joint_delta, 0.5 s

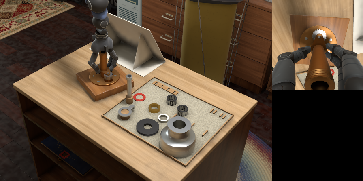R joints 98 65 -122 109 -66 -5 -2, 632 -490 101, -1 -1 -100, -70 72 0, 45, tips 0 -33 177, 15 35 180, -15 34 179. Torso joints 839. Base. Camera 2101 -10 1175, -77 -16 -62, -21 98 0

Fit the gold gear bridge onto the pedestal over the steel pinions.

R500500500500500500501525t500486499i500509499m500508499
